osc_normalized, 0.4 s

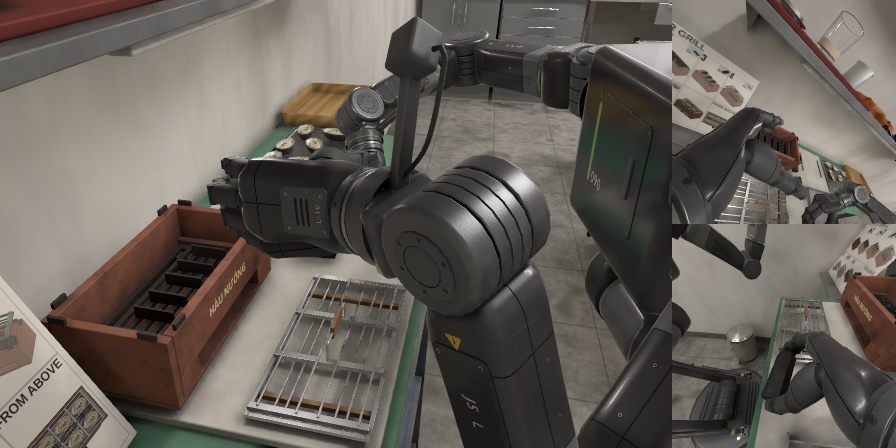R 330 -148 941, -53 22 -82, 39 92 0, 75, tips 15 2 125, 24 92 126, 6 92 125, -10 42 57, -21 41 52. L 447 200 1203, 8 -97 -23, -99 -10 8, 96, tips 15 12 123, 21 -106 124, 4 -106 125, -13 -107 122, -28 -104 102. Base. Camera 378 652 1397, 6 -87 -49, -100 -7 -1

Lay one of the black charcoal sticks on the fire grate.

[0.180, 0.075, 0.080, 0.002, 0.003, -0.159, -0.25, 0.000, 0.000, 0.000, 0.000, 0.000, 0.000, 0.000, 0.000, 0.000, 0.000, 0.000, 0.000, -0.003, 0.008, -0.008, 0.000, 0.000, 0.000, 0.000, 0.000, 0.000, -1.00, 0.000, 0.000, 0.000, 0.000, 0.000, 0.000, 0.000, 0.000, 0.000, 0.000, 0.000, 0.000, 0.000, 0.000, 0.000, 0.000, 0.000, 0.000]
